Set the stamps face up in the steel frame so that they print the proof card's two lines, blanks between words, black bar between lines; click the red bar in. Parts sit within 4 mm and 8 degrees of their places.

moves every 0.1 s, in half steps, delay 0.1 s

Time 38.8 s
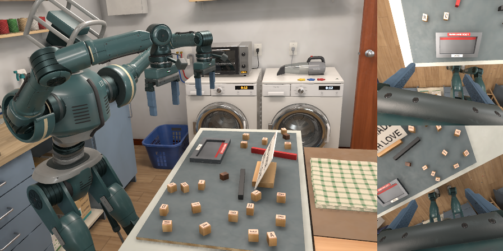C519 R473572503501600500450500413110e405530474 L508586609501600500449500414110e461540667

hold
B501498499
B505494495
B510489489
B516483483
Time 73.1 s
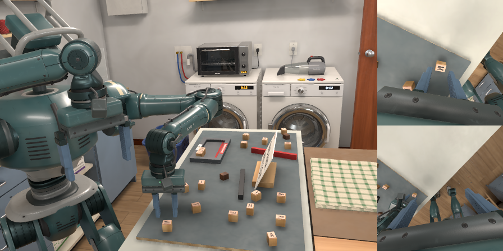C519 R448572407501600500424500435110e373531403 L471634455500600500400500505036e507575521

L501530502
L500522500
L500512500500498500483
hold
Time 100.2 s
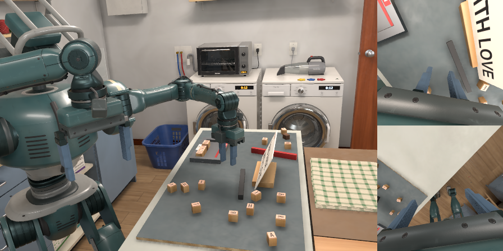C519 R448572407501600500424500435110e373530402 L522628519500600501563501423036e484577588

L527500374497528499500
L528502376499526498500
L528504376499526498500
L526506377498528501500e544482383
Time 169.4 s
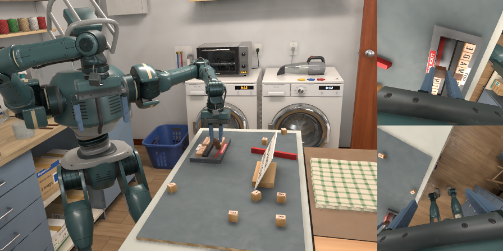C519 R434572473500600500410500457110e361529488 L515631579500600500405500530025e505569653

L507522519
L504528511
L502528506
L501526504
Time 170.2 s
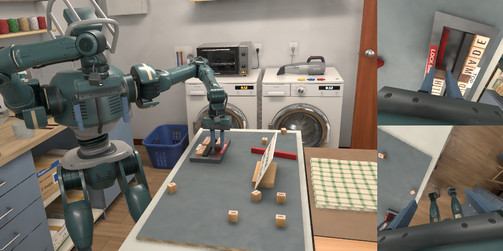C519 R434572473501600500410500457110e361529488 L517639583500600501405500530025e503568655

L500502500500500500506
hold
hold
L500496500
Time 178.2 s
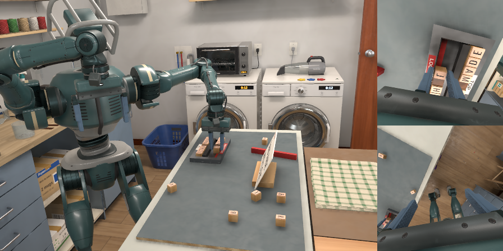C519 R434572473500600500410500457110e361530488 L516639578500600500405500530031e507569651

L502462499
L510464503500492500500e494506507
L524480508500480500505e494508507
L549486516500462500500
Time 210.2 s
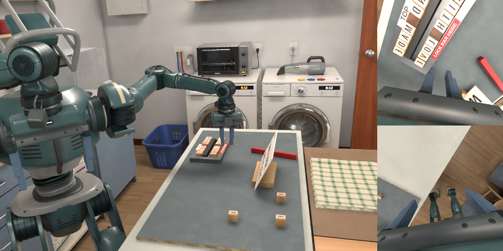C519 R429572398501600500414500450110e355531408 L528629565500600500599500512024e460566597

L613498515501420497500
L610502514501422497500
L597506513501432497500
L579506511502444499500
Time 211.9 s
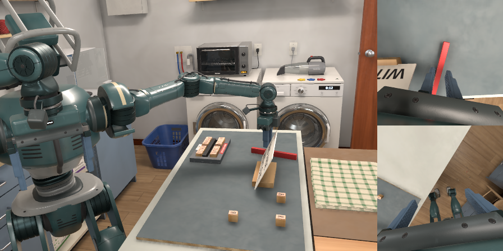C519 R430572398501600500413500450110e355531408 L565636567500600500553500585024e491571578

L501512502
L500516500
L500514500
L500508500500500500484
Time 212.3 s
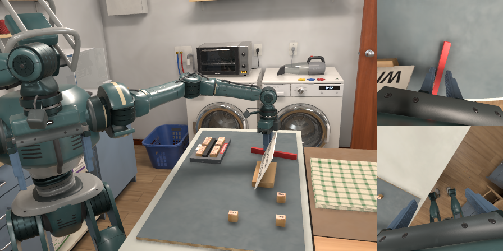C519 R429572398501600500413500450110e355531408 L565639567500600500553500585024e492571577

hold
hold
hold
L500496500
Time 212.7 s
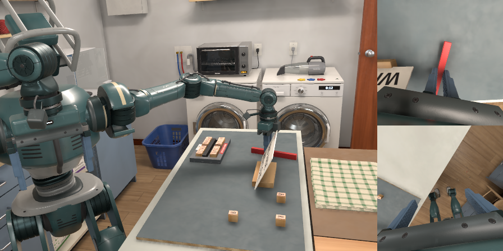C519 R429572398501600500413500450110e355531408 L565640567500600500553500585013e492572577

L500476500
L499454503500502500504
L495450510500508500500
L489458521500516500500
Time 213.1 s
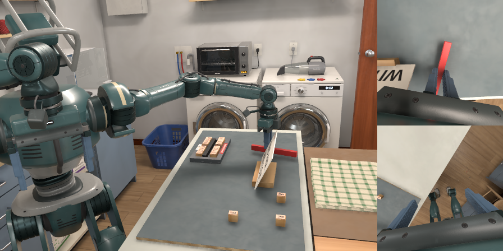C519 R430572398500600500413500450110e355531408 L565636567500600500553500585013e491571578

L481470539500532500500e479500523
L469476559500550500500
L451486574500566500500
L434492580500576500500
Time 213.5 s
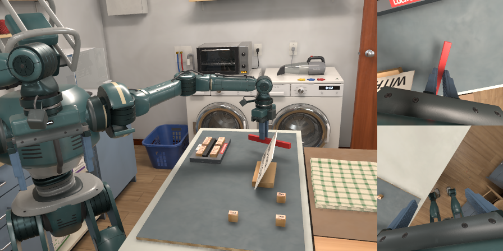C519 R430572398500600500413500450110e355531408 L561628575500600500571500571013e486570582

L416496566499580503500
L402502546499582503500
L396508520499580503500
L399510504498574501500
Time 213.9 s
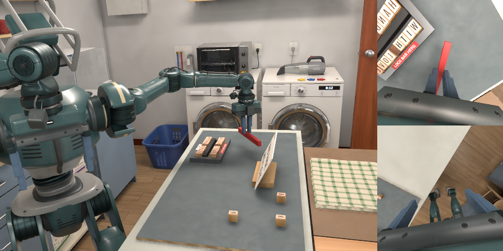C519 R430572398500600500413500450110e355531408 L545628589500600500598500522013e470568594

L415510491498562501500
L436508490498548501500
L463506493501530502500
L482502496501514502500
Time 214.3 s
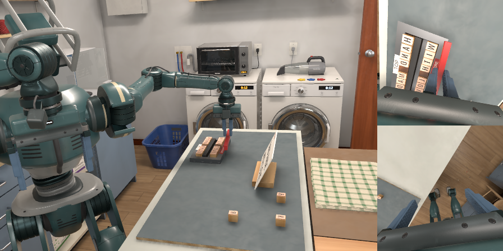C519 R429572398500600500413500450110e355531408 L527630589501600500597499477013e453567600

hold
hold
hold
L499514492
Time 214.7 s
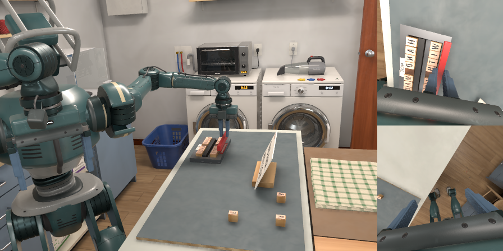C519 R430572398500600500413500450110e355531408 L525630588500600500596500471013e451567600

L495526487e501518502
L496528489e494516502
L495520498
L492512501
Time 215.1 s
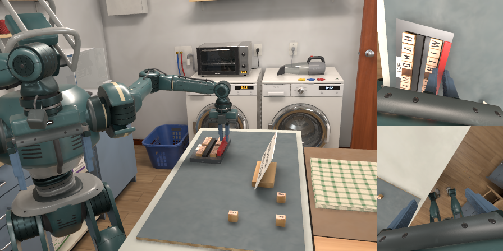C519 R430572398501600500413500450110e355531408 L524634587500600500596500471013e451569600

L488504502
L486500503
L485500506
L487500505
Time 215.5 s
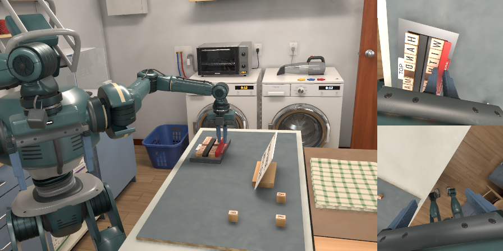C519 R430572398501600500413500450110e355531408 L522636587500600500596500471013e449570601

L489500504
hold
hold
L500502500
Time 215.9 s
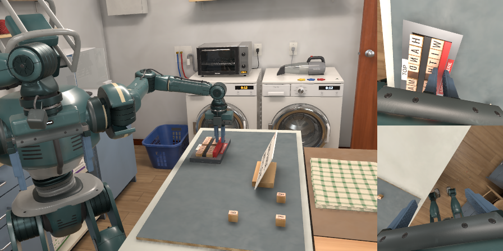C519 R430572398500600500413500450110e355531408 L520636588500600500596500471013e447569601

L500506500
L500506500
L500504500
L500504500
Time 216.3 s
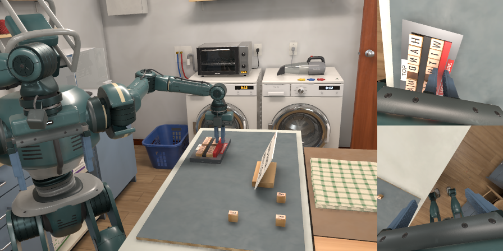C519 R429572398501600500413500450110e355531408 L520636588500600500596500471013e447570601

hold
hold
hold
L500502500498500501510
L500502500498500501506
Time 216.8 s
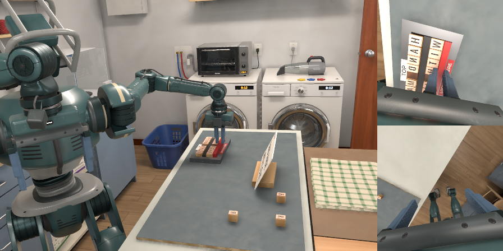C519 R429572398501600500413500450110e355531408 L520637588500600501596500471013e447570601

hold
hold
L502498495
L506494487
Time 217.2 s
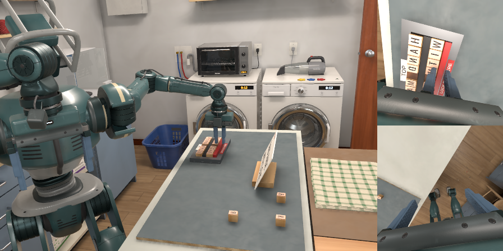C519 R429572398501600500413500450110e355531408 L520637588500600500596500471019e447570601

L509494478
L510498469
L508504469
L504508482
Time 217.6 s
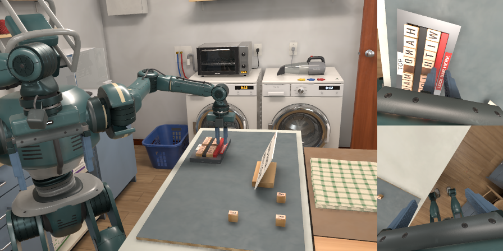C519 R429572398501600500413500450110e355531408 L522636583500600500596500471019e449569601

L500510494
L499514498
L499518498
L499524498
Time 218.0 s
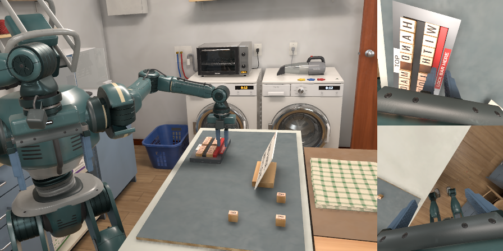C519 R429572398501600500413500450110e355531408 L522638581500600500596500471019e450570600

L499530498
L499534498
L499536498
hold
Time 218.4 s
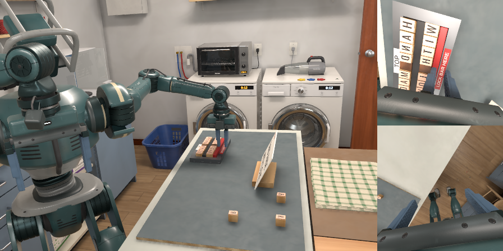C519 R429572398501600500413501450110e355531408 L522638581500600501596500471019e451570600

hold
L500502500e494508502
L501470497
L500454496
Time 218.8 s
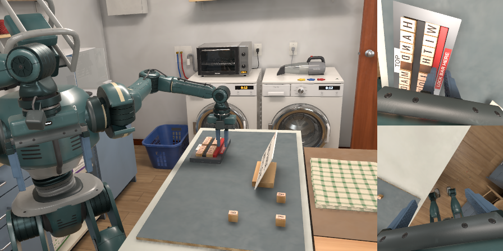C519 R430572398500600500413500450110e355531408 L522637581499600500596501471019e451570600

L492452490499500498540
L487448482499500498540
L484434474500500500540
L478418465500500500540
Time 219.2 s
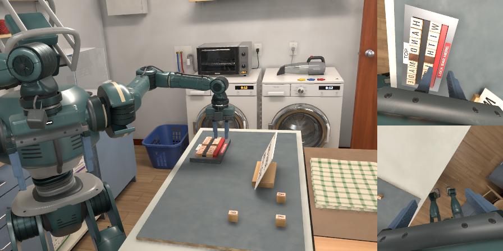C519 R430572398500600500413500450110e355531408 L520626578500600500596500471037e449567600

L476414460500500500540e489476498
L478426464500500500540
L483444472500500500540
L489466483498500501540
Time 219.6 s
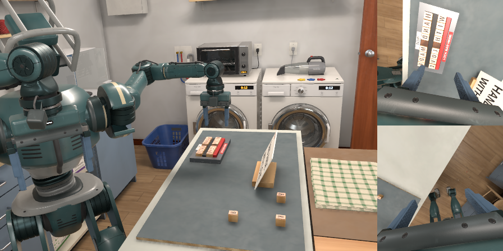C519 R429572398500600500413500450110e355531408 L515610571500600500596500471073e446561600

L494484489498500501533
hold
L500498500
hold
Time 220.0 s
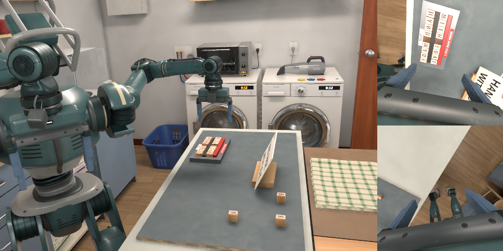C519 R430572398501600500413500450110e355531408 L514607569500600500596500471109e446559600

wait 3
L500502500
hold
L500502500
hold
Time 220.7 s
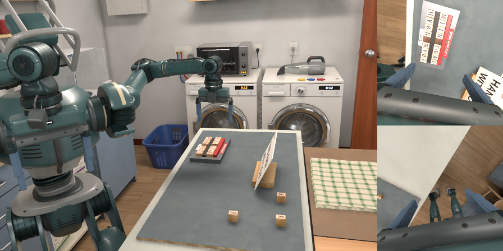C519 R429572398501600500413500450110e355531408 L514607569500600500596500471110e446559600

hold
hold
hold
hold
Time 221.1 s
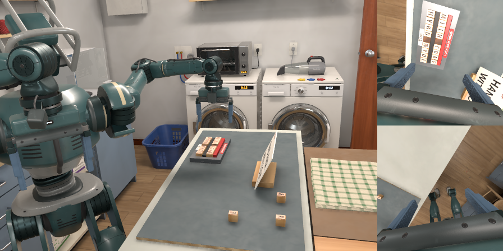C519 R429572398501600500413500450110e355531408 L514607569500600500596500471110e446559600

hold
